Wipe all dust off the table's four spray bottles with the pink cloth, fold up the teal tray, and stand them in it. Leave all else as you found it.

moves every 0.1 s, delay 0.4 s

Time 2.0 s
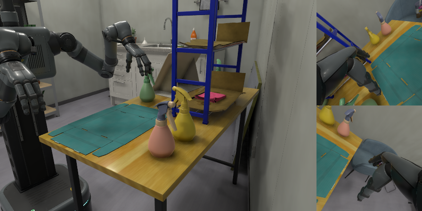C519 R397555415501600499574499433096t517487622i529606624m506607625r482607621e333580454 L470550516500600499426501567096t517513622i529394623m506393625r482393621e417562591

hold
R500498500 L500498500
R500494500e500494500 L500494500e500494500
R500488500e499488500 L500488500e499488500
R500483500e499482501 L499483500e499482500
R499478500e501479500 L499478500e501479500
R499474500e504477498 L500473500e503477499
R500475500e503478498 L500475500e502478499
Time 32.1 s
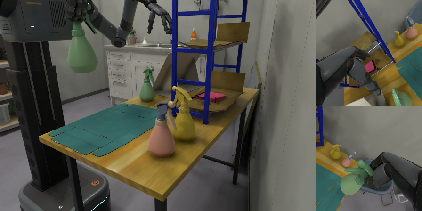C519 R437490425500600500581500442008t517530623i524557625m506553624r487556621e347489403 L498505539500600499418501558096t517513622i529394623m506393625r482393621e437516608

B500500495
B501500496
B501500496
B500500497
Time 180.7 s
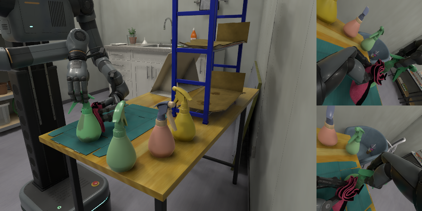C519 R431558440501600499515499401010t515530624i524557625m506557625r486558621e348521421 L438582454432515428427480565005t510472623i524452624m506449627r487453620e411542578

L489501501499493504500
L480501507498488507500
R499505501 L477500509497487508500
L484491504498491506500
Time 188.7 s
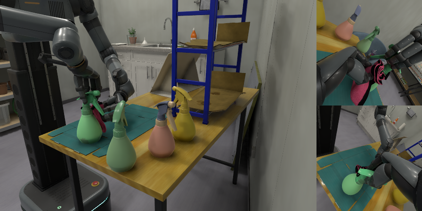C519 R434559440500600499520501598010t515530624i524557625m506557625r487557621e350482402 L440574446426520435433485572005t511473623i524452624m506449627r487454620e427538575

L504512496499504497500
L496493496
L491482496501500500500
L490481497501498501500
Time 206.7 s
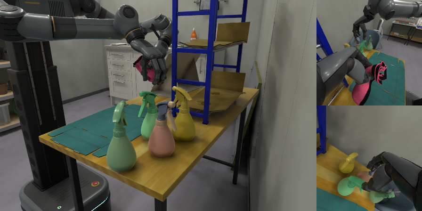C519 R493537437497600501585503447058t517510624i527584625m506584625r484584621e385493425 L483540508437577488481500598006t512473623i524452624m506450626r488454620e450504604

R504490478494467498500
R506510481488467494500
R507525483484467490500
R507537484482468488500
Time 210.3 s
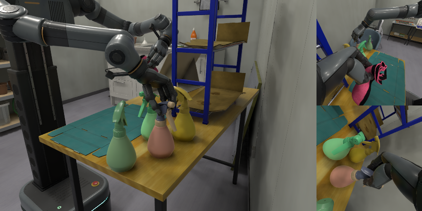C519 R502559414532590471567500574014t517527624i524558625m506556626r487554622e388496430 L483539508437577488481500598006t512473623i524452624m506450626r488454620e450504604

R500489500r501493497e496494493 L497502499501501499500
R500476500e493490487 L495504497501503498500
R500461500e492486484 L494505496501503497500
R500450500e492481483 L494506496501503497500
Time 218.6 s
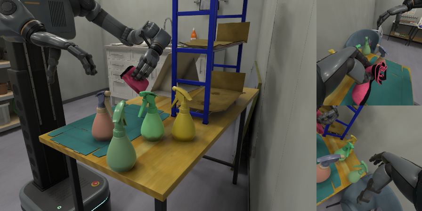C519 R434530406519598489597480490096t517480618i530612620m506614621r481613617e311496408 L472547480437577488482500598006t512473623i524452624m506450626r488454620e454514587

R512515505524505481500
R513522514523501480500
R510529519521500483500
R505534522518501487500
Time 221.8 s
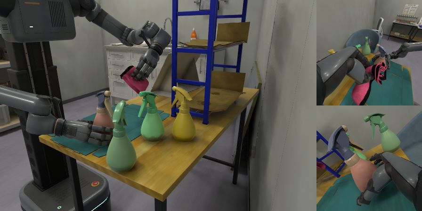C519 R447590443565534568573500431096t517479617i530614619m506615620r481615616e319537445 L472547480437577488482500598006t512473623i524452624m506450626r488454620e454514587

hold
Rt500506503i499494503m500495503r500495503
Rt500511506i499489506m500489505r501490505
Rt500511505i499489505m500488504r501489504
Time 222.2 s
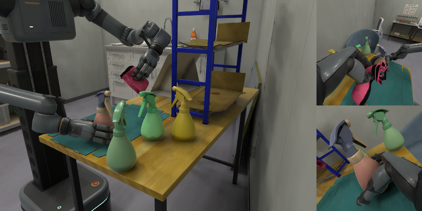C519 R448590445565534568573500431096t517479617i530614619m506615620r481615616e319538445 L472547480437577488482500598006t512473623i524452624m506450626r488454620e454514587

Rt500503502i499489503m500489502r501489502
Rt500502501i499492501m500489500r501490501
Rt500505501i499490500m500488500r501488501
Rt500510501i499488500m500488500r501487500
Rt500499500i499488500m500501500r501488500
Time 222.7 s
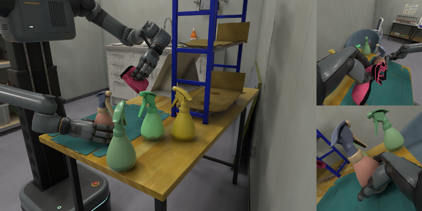C519 R448590445565534568573500431096t517489622i529601625m506602625r482604620e319538445 L472547480437577488482500598006t512473623i524452624m506450626r488454620e454514587

Rt500515504i500497501m500496500r500499500
Rt500530504i500493501m500493500r500497500
Rt501546504i499486501m500489500r500496500
Rt501541502i499482500m500487499
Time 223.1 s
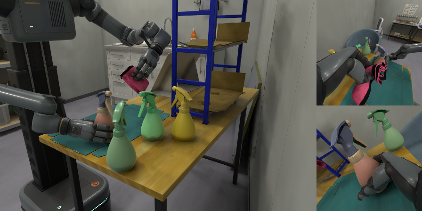C519 R448590445565534568573500431086t517490622i527589625m506594625r484590621e319538445 L472547480437577488482500598006t512473623i524452624m506450626r488454620e454514587

Rt500536501i499481500m500486499r500493500
Ri499480500m500485499
Rt500533501i499481500r500492500
hold
hold
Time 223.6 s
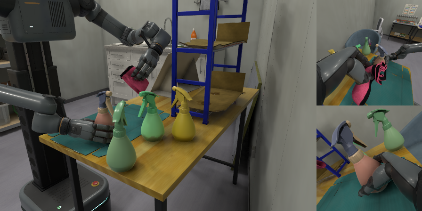C519 R448590445565534568573500431079t517498624i528591625m506596625r483593621e319538445 L472547480437577488482500598006t512473623i524452624m506450626r488454620e454514587

R500490499e497490482 L494499502493501497500
R500478499501500500500e495480466 L488498505486502494500
R501468500506499499500 L481497507480503491500
R502463501513499498500 L476496509475504489500
R504459501523498496500 L474495510471504487500
R505455500532497494500 L475494509470504487500
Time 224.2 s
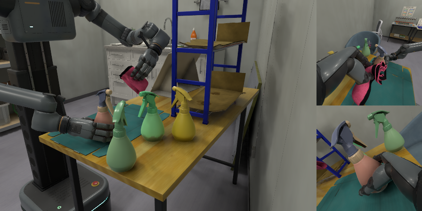C519 R448586444565534568573500431079t517498624i528591625m506596625r483593621e318533438 L470546481440578482483510598006t512473623i524452624m506450626r488454620e451515591

R505456501537496494500 L478493507470502487500
R506458501537496494500t500532501i499481500r500492501 L481491504470500487500
R506460501536497494500 L485488501470498488500
R506460502535497494500e506507510 L488486499471495489500
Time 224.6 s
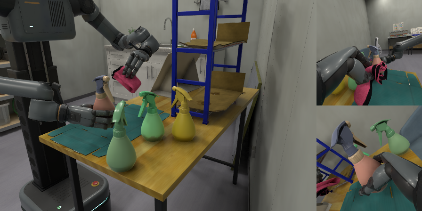C519 R449570445564513576574515435079t517498624i528591625m506596625r483593621e316531435 L461545484451576457492545589006t513473623i524451624m506449626r488454620e439521599

R506460503535497494500e507506510 L492483496471493489500
R506460503535497494500e507507512 L496480494472491490500
R506460504536497494500e506507514 L499478492472489491500
R506462505534497494500e506509519 L500479491474489492500
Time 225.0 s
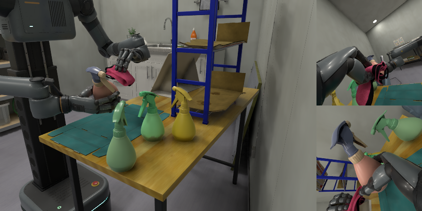C519 R452550446559466573580539455079t516498624i528591625m506596625r483593621e318536442 L455539484466558426504579561006t513472623i524451624m506449627r488454620e419531600

R505468503527498495500e506509522 L501482492478490494500e481509475
R504476503519499497500 L501487494483492496500e492504486
R502487502510499498500 L501493496491496497500
hold
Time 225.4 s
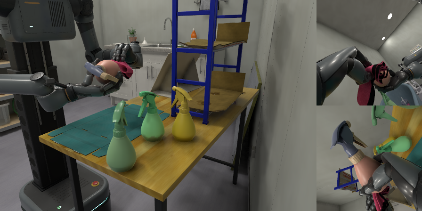C519 R454529446550425543586549487079t516498624i528591625m506596625r483593621e321540449 L454528480488522403511597521006t513472623i524451625m506449627r488454620e398541587

hold
R500501500500500500500
R500500501t501531501i499481500r500493500
hold
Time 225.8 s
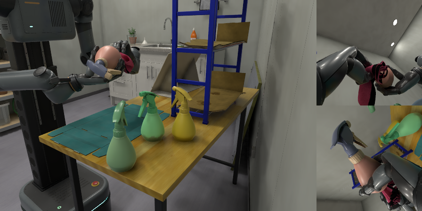C519 R455523447547417529588548497079t516498624i528591625m506596625r483593621e322541454 L455524478496507400515599506006t513472623i524450625m506449627r488454620e396542583

L500500501499500500500
hold
hold
hold
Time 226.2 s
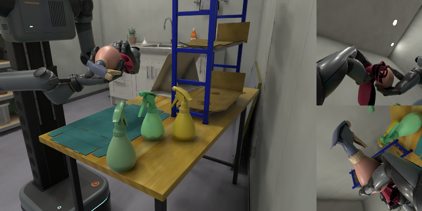C519 R455523447547417529588548497079t516498624i528590625m506596625r483593621e322541454 L455524478496507400515599507006t513472623i524450625m506449627r488454620e396542583

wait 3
L498499487500499500500e510499503
L497500474501499501500e516500500
L498501472501499500500
L499502477
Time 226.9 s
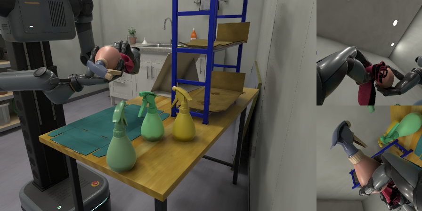C519 R455523447547417529588548497079t516498624i528590625m506596625r483593621e322541454 L455524479496507400515599506006t513472623i524450625m506449627r488454620e396542583

Rt502538499i498479499m500485499r500495500 L499501482
L499501487
L500500493
L500500498
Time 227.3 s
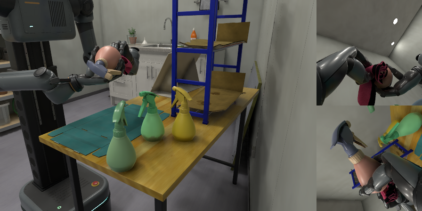C519 R455523447547417529588548497079t516498624i528590625m506596625r483593621e322541454 L454524469497508400514599507006t513472623i524450625m506449627r488454620e401543580

Rt502536498i498478499m500483499
hold
hold
hold
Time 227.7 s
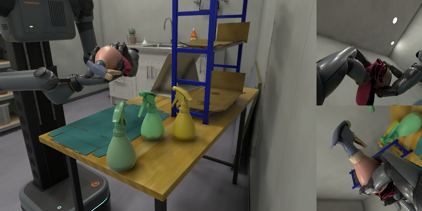C519 R455523447547417529588548497076t516500624i528590625m506596625r483593621e322541454 L454524464497508400514599507006t513472623i524451625m506449627r488454620e402543577

Rt502536498i498478499m500483499 L498490499
L496475498
L487475498
L475491499
L473511501
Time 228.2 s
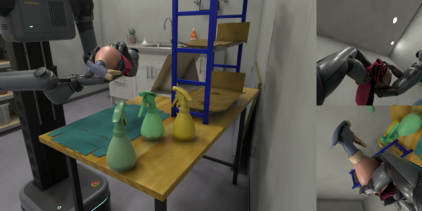C519 R455523447547417529588548497075t517501624i528590625m506596625r483593621e322541454 L454523464497508400514599507006t513472623i524451625m506449627r488454620e402543578

L480528502
L495536501
L511537500
L525526500
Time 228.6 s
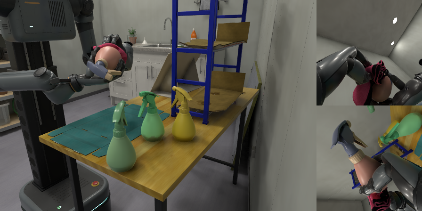C519 R455523447547417529588548497075t517501624i528590625m506596625r483593621e322541454 L447518464497508400514599507006t513472623i524450625m506449627r488454620e400543580

L532509499
L528488498
L519471497
L504463497
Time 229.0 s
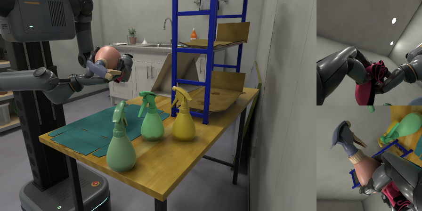C519 R455523447547417529588548497075t517501624i528590625m506596625r483593621e322541454 L449533464497507400514599507006t513472623i524451625m506449627r488454620e396543576

L489463497
L476474498
L468491499
L470510500
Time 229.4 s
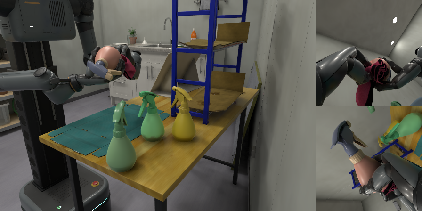C519 R455523447547417529588548497075t517501624i528590625m506596625r483593621e322541454 L457525464497508400515599507006t513472623i524451625m506449627r488454620e403544574

L479528501
L495538501
L511539501
L523527500
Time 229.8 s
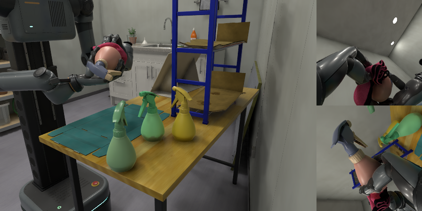C519 R455523446547417529588548497075t518501624i528590625m506596625r483593621e322541454 L447517463497508400515599508006t513472623i524450625m506449627r488454620e398543578

L530510498
L528490498
L520472497
L504463497
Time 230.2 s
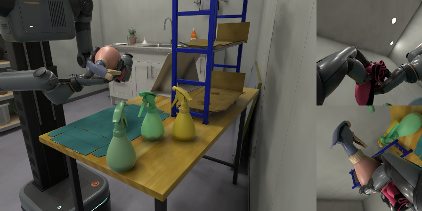C519 R455523447547417529588548497075t517501624i528590625m506596625r483593621e322541454 L449533464497507400514599507006t513472623i524451625m506449627r488454620e395544575

L488463497
L476474498
L468491499
L470511500
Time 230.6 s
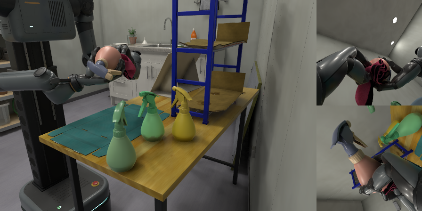C519 R455523446547417529588548497075t517501624i528590625m506596625r483593621e322541454 L457525463497508400515599507006t513472623i524450625m506449627r488454620e401544573

L478528501
L494537501
L510539501
L523527499
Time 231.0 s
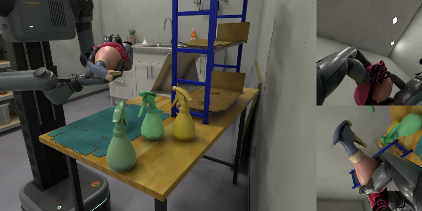C519 R455523446547417529588548497075t518501624i528590625m506595625r483593621e322541454 L446519463497508400515599508006t513472623i524450625m506449627r488454620e394543577

L530510499
L528490498
L519473497
L504463497
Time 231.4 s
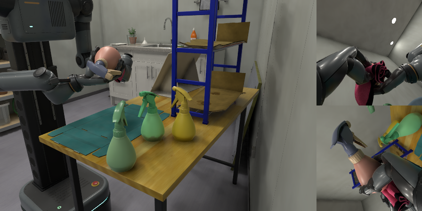C519 R455523447547417529588548497075t517501624i528590625m506596625r483593621e322541454 L447532464497508400514599507006t513472623i524451625m506449627r488454620e392543575

L488462497
L475474498
L468491499
L470511500
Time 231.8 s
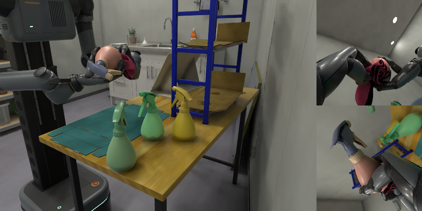C519 R455523446547417529588548497075t517501624i528590625m506596625r483593621e322541454 L457523463497508400515599507006t513472623i524450625m506449627r488454620e401544572

L478528501
L493538501
L510539500
L523527499
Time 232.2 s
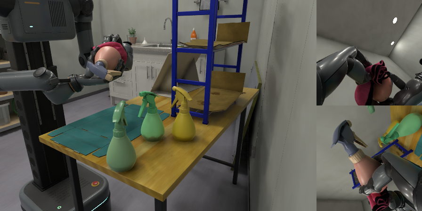C519 R455523446547417529588548497075t518501624i528590625m506595625r483593621e322541454 L446519463498508400515599508006t513472623i524450625m506449627r488454620e393543576

L530510499
L528490498
L519472497
L509472497
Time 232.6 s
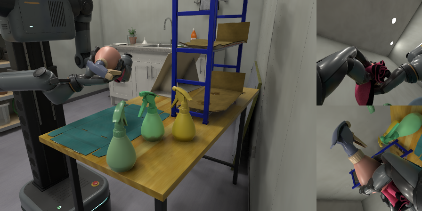C519 R455523447547417530588548497075t517501624i528590625m506596625r483593621e322541454 L447532464497508400514599507006t513472623i524450625m506449627r488454620e391544573

L503485498
hold
hold
hold
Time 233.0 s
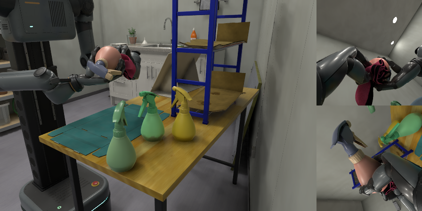C519 R455523446547417529588548497075t517501624i528590625m506596625r483593621e322541454 L458525463497508400515599507006t513472623i524450625m506449627r488454620e400544570

hold
R495503494493499503500 L499500505e501499507
R490506485485497506500 L499500510e503498513
R484508474476495510500 L500501512500501500500e504498515
R480510468469494512500 L501502512501503501500e507498514
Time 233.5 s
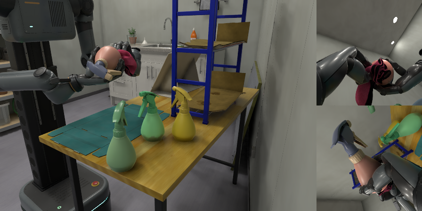C519 R455523446547417529588548497075t517501624i528590625m506596625r483593621e322541454 L458524463497508400514599507006t513472623i524450625m506449627r488454620e401544570

R478512466465494513500 L503504512501505501500e511498511
R480513469465495512500 L505506511502508500500e514498505
R485517478467496510500 L508509507503511500500e519498497
R491523489469497506500 L509513503504514501500e526497493
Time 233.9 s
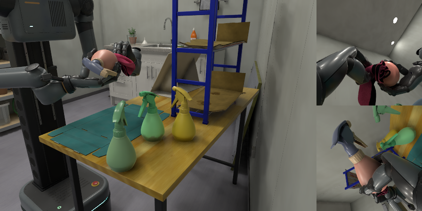C519 R450526440553433552582555487075t517501624i528590625m506596625r483593621e315531435 L458524467496508400514599508006t513472623i524451625m506449627r488454620e403543576

R498530501472499502500 L510516498505516502500
R503536511474501498500 L511518495507517502500
R506539519475501495500 L510519493508514503500
R507541523476501495500 L508519492509509504500
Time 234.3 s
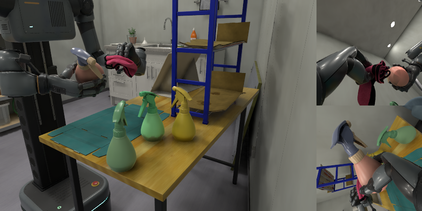C519 R443535429556476579575555463075t517501624i528590625m506596625r483593621e310516421 L460527471483512402515598509006t513472623i524450625m506449627r488454620e411542576

R507543524476501494500 L506520491510507504500
R507543523476501494500 L504520490511506504500
R506545522477502495500 L501521489512506504500
R506544519480502495500e510521522 L500521488513505503500
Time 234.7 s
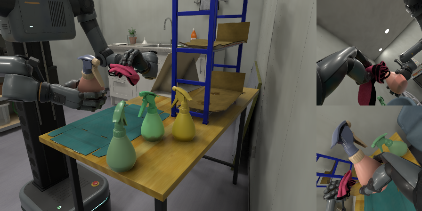C519 R444552434557506582576534445075t517501624i528590625m506596625r483593621e312520423 L463536468461520410513598516006t514472623i524450625m506449627r488455619e424540571

R504542512487501497500e509525530 L498519489512504502500
R501538506493501499500 L497515491510504502500
R499529503 L496511492509503502500
R499522501499500500500 L495511492508502501500
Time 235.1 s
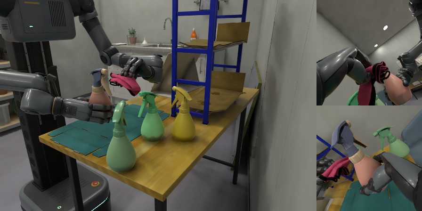C519 R447572444560529575577506436075t517501624i528590625m506596625r483593621e316528431 L464545464451532419509595531006t513472623i524451625m506449627r488455619e431537568

R499514500 L492509489
R499510500 L488510485
R500506499 L485512481
R500504499 L483513479e498501487
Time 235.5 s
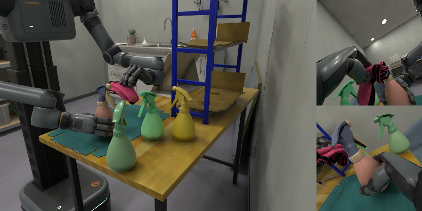C519 R448586446561534571576498435075t517501624i528590625m506596625r483593621e320537444 L463552460446542427508589544006t513472623i524451625m506449627r488455619e434536566

R499505500 L484512480
R500505500 L486511482
R499505500 L489509486
L493506490501501500500
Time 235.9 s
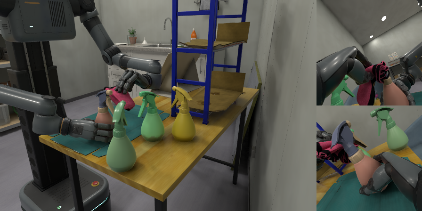C519 R448590446561534571576498435075t518501624i528590625m506595625r483593621e321538446 L457557453446543428509588546006t513472623i524451625m506449627r488455619e433537560

L496504493501501500500
Rt498537498i498477499 L497503496
hold
hold
